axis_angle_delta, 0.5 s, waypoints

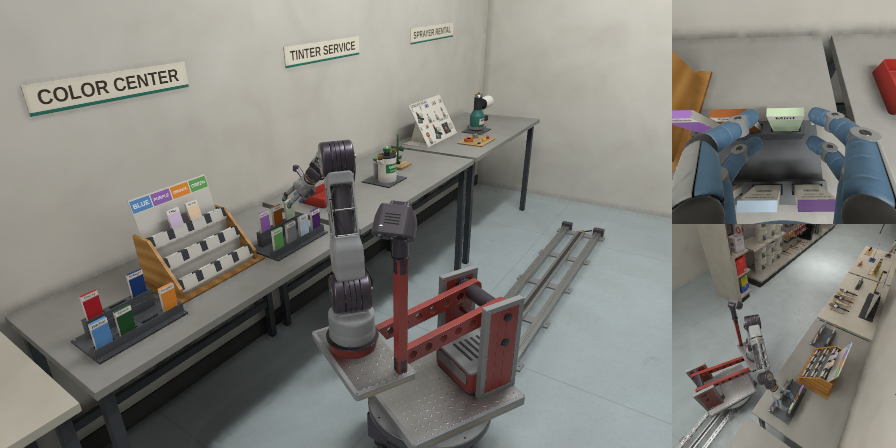R 268 -624 160, 32 -62 -72, -89 -45 0, 55, tips 18 -35 147, 18 36 147, -18 35 146, -18 -35 147. Base. Camera 873 1214 903, -36 -84 -41, -91 42 -6

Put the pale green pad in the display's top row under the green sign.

position: 0.4 -1.1 -2.6; rotation: 0.12 -0.03 -0.99 0.4; gripper: 5.4; thumb: 0.0 0.0 0.0; index: 0.0 0.0 0.0; middle: 0.0 0.0 0.0; ring: 0.0 0.0 0.0
base: 0.0 0.0 0.0
